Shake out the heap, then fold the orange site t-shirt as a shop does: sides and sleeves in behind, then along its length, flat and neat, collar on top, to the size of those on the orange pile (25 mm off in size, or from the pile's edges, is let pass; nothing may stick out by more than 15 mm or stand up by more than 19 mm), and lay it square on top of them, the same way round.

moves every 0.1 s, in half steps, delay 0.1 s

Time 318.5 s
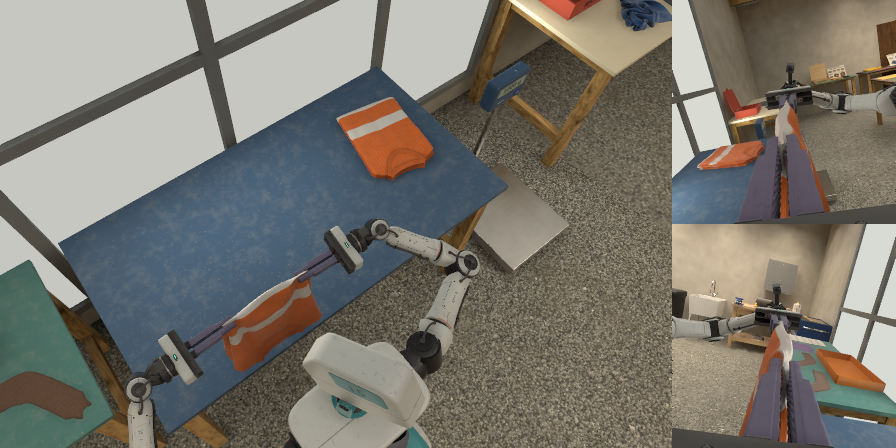C561 R485828395418501443443494582007e608858420 L444827364577501564563506423007e403861256

R500482500495504497500 L499482502496498495500
R500482500495502497500 L499484502496498495500
R499484502495502497500 L500484500496498495500
R499486502494502499500 L500486500497498496500
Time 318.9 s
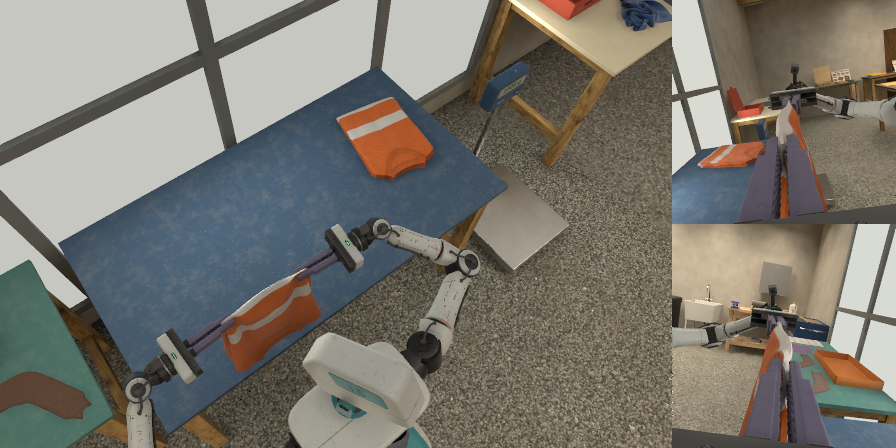C561 R485824395417501445445498583007e608856420 L444823365576501565565502424007e403859256

R500488500496502500500 L500488500497498496500
R500492500
L500498500
R500500500498500499500
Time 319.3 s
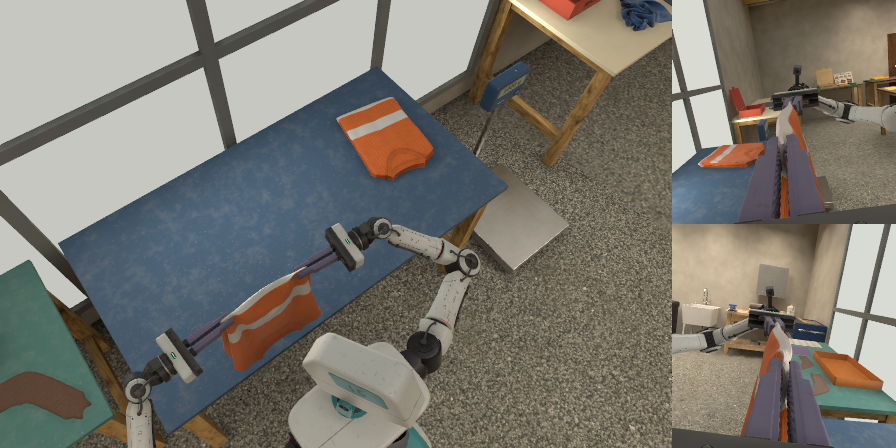C561 R485822395416500446446500584007e607856420 L444821365576500565565500424007e403859256

hold
hold
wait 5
B500500496
B500500490
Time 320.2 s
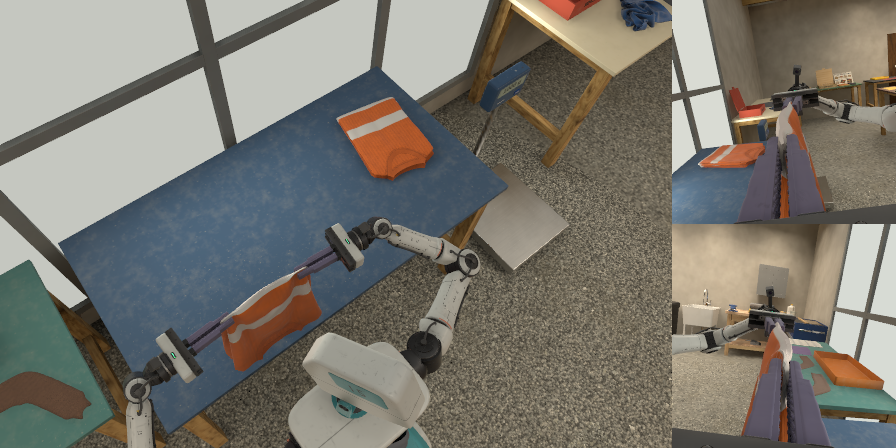C561 R485822395416500446446500584007e608856419 L444821365576500565565500424007e403859257

B500500483
B500500477
R502500501 B500500470
B500500464
